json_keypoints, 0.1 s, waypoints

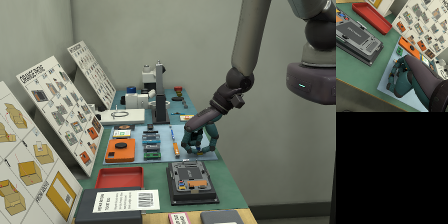R 453 122 10, 0 0 -100, 100 0 0, 3, tips 18 33 106, 19 59 108, 7 44 71, -10 40 63, -21 39 57. Base. Camera 589 1148 406, -5 -97 -25, -100 6 -2
{"arm": {"points": [452.5, 122.1, 130.4, 441.3, 121.6, 10.3, 464.6, 121.6, 10.4], "thumb": [17.6, 32.8, 106.1], "index": [18.5, 58.6, 108.1], "middle": [6.6, 43.7, 70.7], "ring": [-9.7, 39.8, 62.9], "little": [-21.2, 39.1, 56.9]}, "base": [0.0, 0.0, 0.000]}

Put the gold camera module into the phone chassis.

{"arm": {"points": [452.9, 121.8, 132.2, 442.1, 121.8, 12.3, 462.9, 122.0, 12.2], "thumb": [18.2, 36.2, 104.7], "index": [19.4, 54.0, 106.2], "middle": [6.6, 43.7, 68.3], "ring": [-9.8, 39.9, 60.6], "little": [-20.2, 40.0, 54.9]}, "base": [0.0, 0.6, 0.001]}
